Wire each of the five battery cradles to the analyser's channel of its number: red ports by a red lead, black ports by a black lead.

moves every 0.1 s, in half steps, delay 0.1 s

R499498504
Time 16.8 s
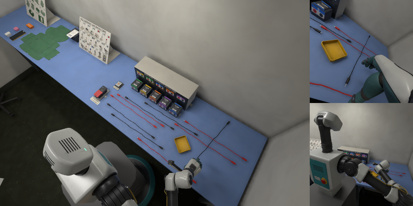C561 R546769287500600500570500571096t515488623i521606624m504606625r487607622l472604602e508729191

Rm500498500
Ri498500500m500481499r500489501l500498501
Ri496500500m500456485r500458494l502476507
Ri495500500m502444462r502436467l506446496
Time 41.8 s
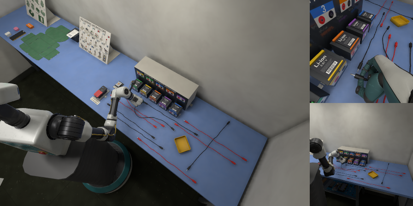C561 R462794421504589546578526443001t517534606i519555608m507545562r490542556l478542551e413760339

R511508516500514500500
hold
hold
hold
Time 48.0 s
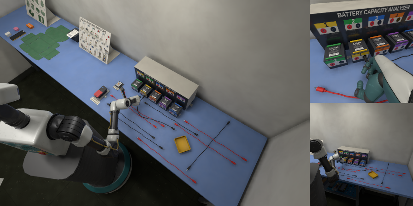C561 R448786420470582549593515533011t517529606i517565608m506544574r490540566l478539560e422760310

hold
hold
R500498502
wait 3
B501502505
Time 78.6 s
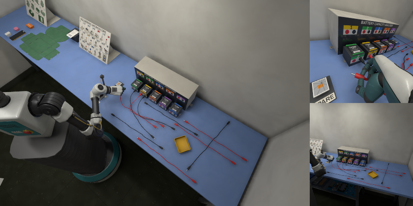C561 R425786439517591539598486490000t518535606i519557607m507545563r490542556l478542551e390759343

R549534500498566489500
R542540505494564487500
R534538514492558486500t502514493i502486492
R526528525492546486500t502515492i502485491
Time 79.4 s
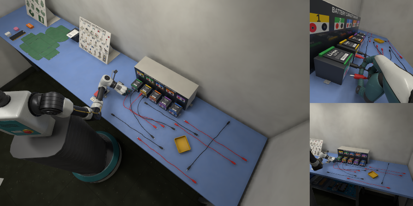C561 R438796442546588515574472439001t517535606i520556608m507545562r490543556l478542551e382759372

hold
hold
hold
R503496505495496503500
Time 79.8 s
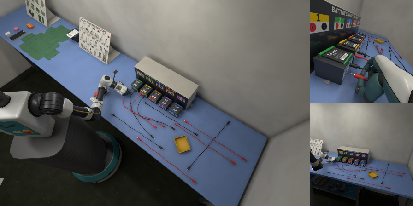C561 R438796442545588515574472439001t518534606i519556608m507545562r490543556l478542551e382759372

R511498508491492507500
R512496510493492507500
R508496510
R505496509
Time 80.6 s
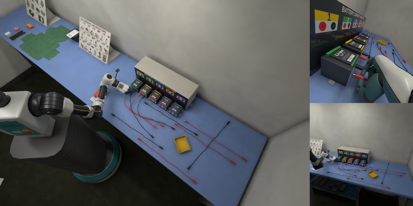C561 R440796445541590513578473444001t518534606i519556608m507545562r490543556l478542551e384757375

hold
hold
hold
hold
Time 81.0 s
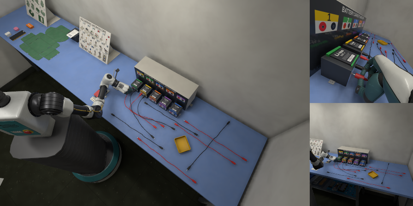C561 R440796445541590513578473443001t518534606i519556608m507545562r490543556l478542551e384757375

hold
hold
hold
R496496501503498496500t501510496i502491495m500500501
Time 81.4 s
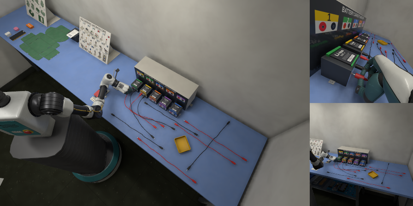C561 R440796445541590513578473443001t518534606i519556608m507545562r490543556l478542551e384757375

R495496505507496493500t501510495i502490494
R497496506
R501496508t501511495i502488493
R502496511t502514493i503486491
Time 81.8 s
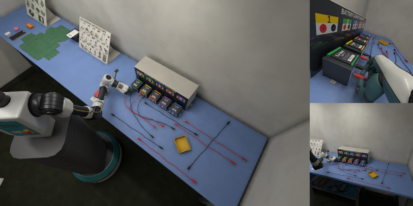C561 R440796446544588517578472444001t518535606i518557608m507545563r490543556l478542551e384758374

R504496513502500500500t502516492i503484489
R504494513t502517491i501481485
R504494513t503519489i504479484
R506494513t504521487i505478483
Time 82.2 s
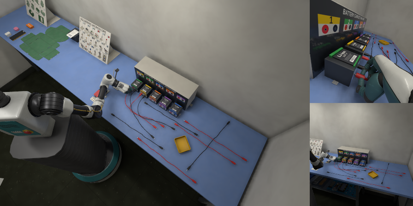C561 R441796447543588517578473443000t517536605i518557608m507545563r490543556l478542551e384757376

R507494517
R509494520
R508494522
R506494521
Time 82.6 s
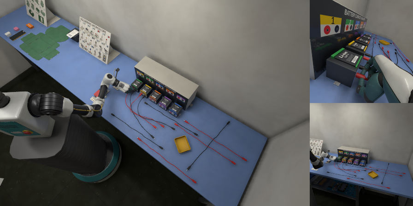C561 R442796449543588517578473443000t516536605i518557608m507545563r490543556l478542551e384757377

R506494521
R506494521
R505492519502498498500
R501492508507496493500
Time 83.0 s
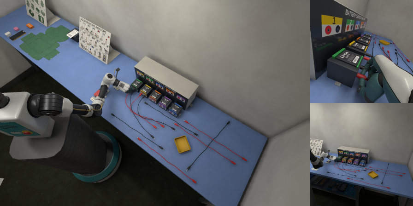C561 R442796449544588517577473443000t515537605i518558608m507545563r490543556l478542551e384756378

R496494499512494490500
R496494497
R496492499505498497500
R498492502
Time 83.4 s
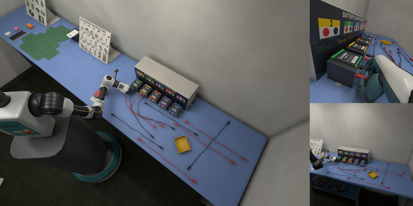C561 R442796449547585523578472443000t516536605i519557608m507545563r490543556l478542551e384758374

hold
Rt504521486
Rt502511494i502488493
Rt500500499i500499500
Rt500498500i500502500
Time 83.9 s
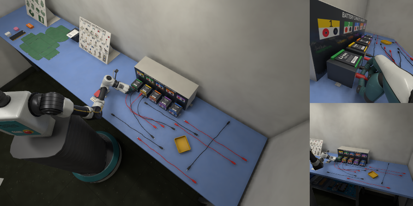C561 R442796449547585524578472443000t516536605i518557609m507545563r490543556l478542551e384758374

Rt500496500i500504499
Rt500491501i499508498m500499503r500499502l500499501
Rt501491502i499508499m500499507r500496504l500499503
Rt501496501i499505500m500498507r500499505l500499503
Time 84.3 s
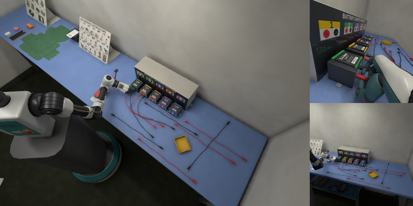C561 R442796449547585524578472443012t516528606i517566608m507544566r490542557l478541552e384758374

Ri500501500m500499507r500499503l501498506
R493490495m500500505r500500506l500500503
R484478489i500499500l500500503
R481468478504504501500r500499504l500500502
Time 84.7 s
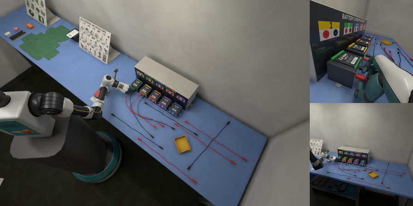C561 R441795449547585524578472443013t517527606i517567608m507543573r490541563l478540557e384758373

R490464466506508499500m500500501r500500502
R508466443509516493500
R531470416513526486500l501500501
R546480398516532480500
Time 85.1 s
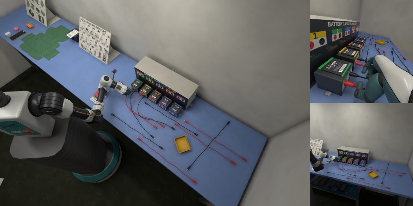C561 R443788437553581524570473434012t517528606i517566608m507543574r490540566l478539559e388759364

R555490394516534478500
R551498403514530478500
R542498422514524480500
R525496450509516485500
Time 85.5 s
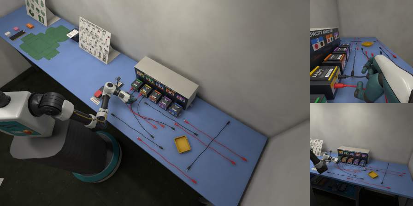C561 R453787419568571520552473419012t517528606i517566608m507543574r490540566l479539559e395757353

R510496477
R501498496500502498500
hold
hold
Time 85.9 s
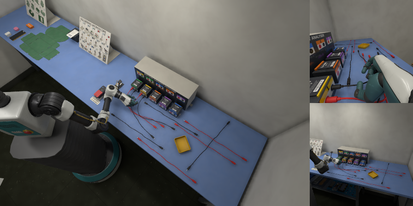C561 R456787414572567518547473416012t517528606i517566608m507543574r490540566l479539559e398756349

B500500499
B502501493
B505504480
B509506465
B512508451
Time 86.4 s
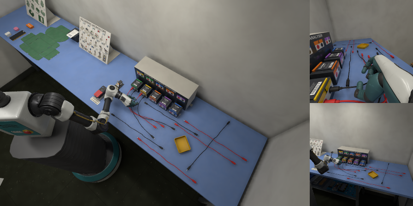C561 R458787410572567516544473414012t517528606i517566608m507543574r490540566l479539559e397756347

B515509441
B517511432
B519512426
B520512422
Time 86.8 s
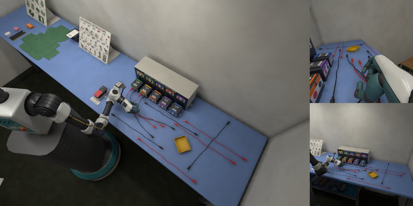C561 R462786394574567505530473409012t517528606i517566608m507543574r490540566l479539559e393756341

B519512423
B518511428
B516510435
B514508444
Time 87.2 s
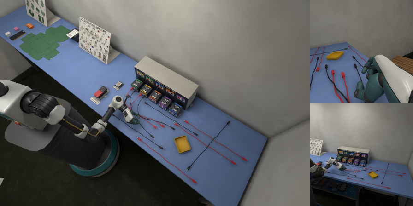C561 R464786366573567487507473404012t517528606i517566608m507543574r490540566l479539559e384756331

B511507456
B508505470
B504503485
hold
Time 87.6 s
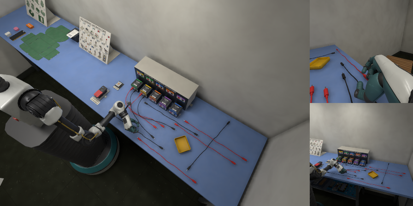C561 R463787354571567479497473404012t517528606i517566608m507543574r490540566l479539559e380756328

hold
R525502496506506503500 B500500500
R556506494511516508500
R588506487520530514500
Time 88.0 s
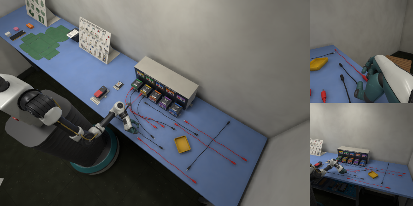C561 R464787353570568478495474404012t517528606i517566608m507543574r490540566l479539559e381756328

R599506481527542519500
R587508477534548524500
R563512478536546529500
R531522485532538526500
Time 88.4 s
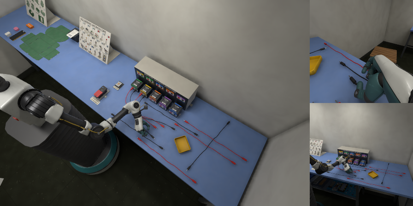C561 R482790349554580474471489405012t517528606i517566608m507543574r490540566l479539559e399747339

R509528493525528521500
R498520498514516513500
hold
hold
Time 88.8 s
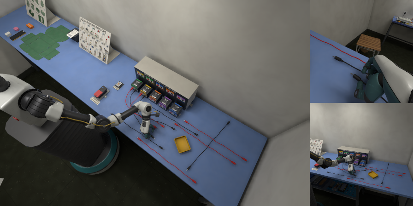C561 R486796347536591480452500412012t517528606i517566608m507543574r490540566l479539559e408740348

hold
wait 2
R496494499
hold
hold
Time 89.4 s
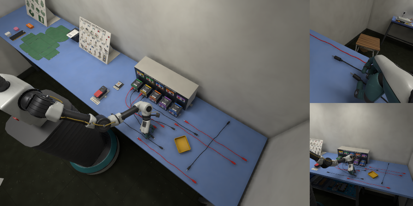C561 R486796347536591480452500412012t517528606i517566608m507543574r490540566l479539559e408740347

hold
R502512490502510500500
R505528485502518502500
R502534488500516502500
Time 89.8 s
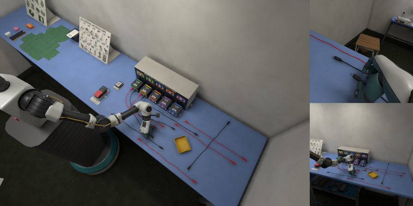C561 R487798345535591479448500414012t517528606i517566608m507543574r490540566l479539559e410738352

R499530496500508500500
R496514499
hold
R494496499
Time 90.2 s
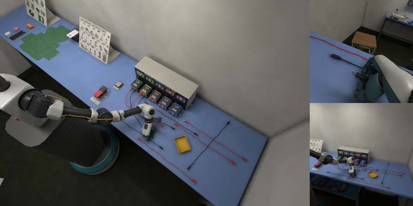C561 R487803345533592477444500417012t517528606i517566608m507543574r490540566l479539559e411736357

hold
hold
hold
hold
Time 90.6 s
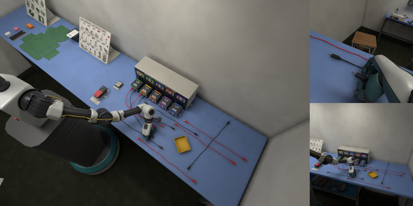C561 R487803344533592477444500417012t517528606i517566608m507543574r490540566l479539559e411736358

hold
R494496497
Rt501500500
hold
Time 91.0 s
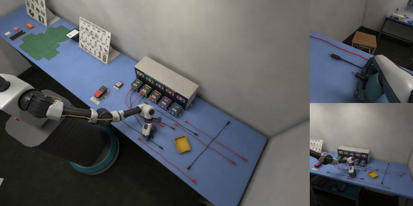C561 R487803344533592477444500417012t517528606i517566608m507543574r490540566l479539559e411737357

R496496499
hold
hold
Rt500505500i501495500
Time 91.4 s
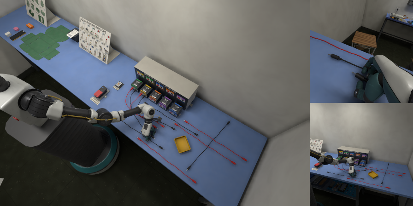C561 R487803344533592477444500417012t518528606i517566608m507543574r490540566l479539559e411737357

hold
hold
Ri500495500
Rt499501500i500495500
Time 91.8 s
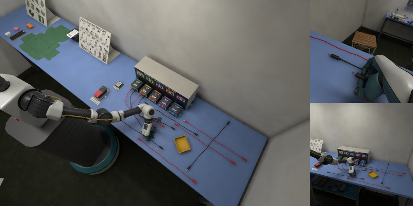C561 R487803344533592477444500417005t518532606i518561608m507543574r490540566l479539559e411737357

Rt499498500i500495500
Rt500496500i501495500
Rt501503499i501496498
Rt501511496i502491495m500500497r500500498l500500498
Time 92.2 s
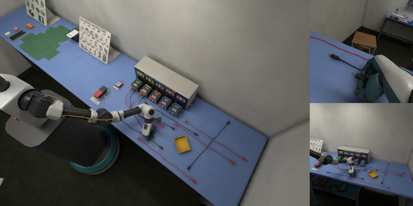C561 R487803344533592477444500417004t518530606i519556608m507543574r490540566l479539559e411737357

Rt502518492i503487491r500500497
R496488501498498500500t502518491i503485491m500500497l501500497
R495474503494492497500m500500497r500500497
R498454512491486492500m500500497r500500497l501501498
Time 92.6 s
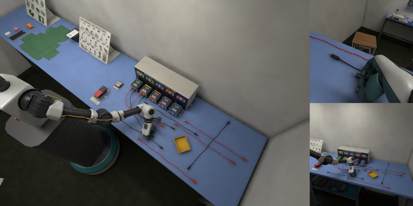C561 R487802345534591477446499416000t518535606i519556608m507543570r490540563l479539556e410738355

R506436521492482488500i503485490m500500497l500500498
R514420537495476483500m500500497r500500497l500500498
R515412551498470479500
R509406565498464477500m500500497r500500497l500501498
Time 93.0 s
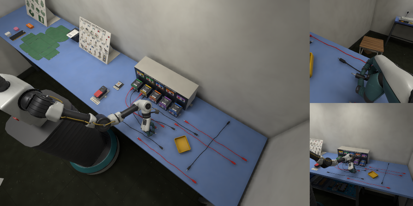C561 R490787352548586480460501408000t518535606i519557608m507544567r491540560l479540554e407741347

R497408575500460478500
R486414581502458478500
R473422583501456482500m500501498r499501498l500501498
R464430587502454486500
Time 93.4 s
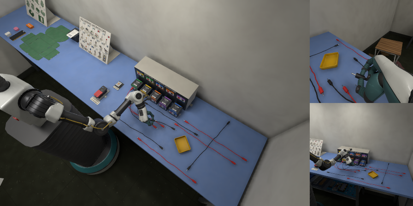C561 R489769369563577497489505401000t518535606i519557608m507544564r490540557l479541552e403744342

R458440590504452490500
R457454596504452499500m500501499r500502499
R460468601505450505500
R467484608504448511500
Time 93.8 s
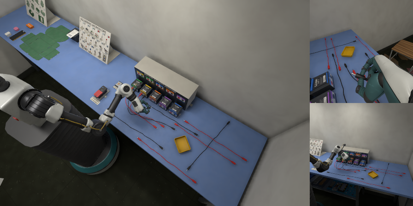C561 R480760389562576521524508403000t518535606i519557608m507545563r490542556l478542551e398749345

R474500611503450517500
R484510615502452521500
R490518616501454520500
R494526617500454522500
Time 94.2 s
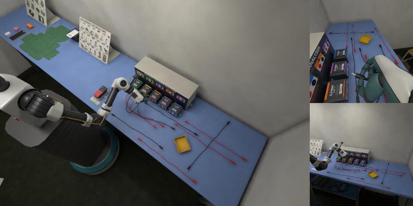C561 R476761410543581539550514415001t518535606i519557608m507545562r490543556l478542551e395751355

R497530613498458524500
R500530604498462522500
R503528586499470518500
R509524565497476516500
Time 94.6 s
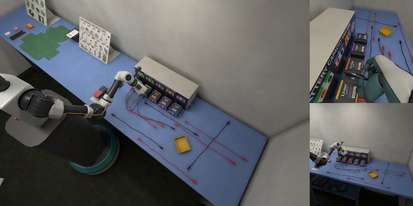C561 R475768433518587546570522432001t518535606i519557608m507545562r490543556l478542551e394747372

R515516543496484511500
R514510525497490508500
R507502509
hold
